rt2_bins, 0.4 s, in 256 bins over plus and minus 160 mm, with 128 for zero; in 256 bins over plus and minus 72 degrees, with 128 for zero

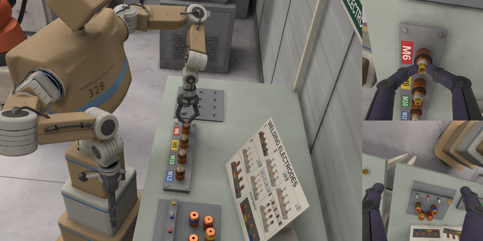R 318 -343 275, 0 0 -100, -50 87 0, 126, tips 0 -74 146, 0 74 147. L 299 290 87, 0 -6 -100, 89 45 -3, 10, tips 0 13 146, 0 -13 147. Base. Camera 758 -942 1245, -27 70 -66, 92 39 4

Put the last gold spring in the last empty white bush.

0 128 128 128 128 128 128 0 128 128 128 128 128 128 128 128 128 128 128 128 235 128 132 129 128 123 130 128 128 128
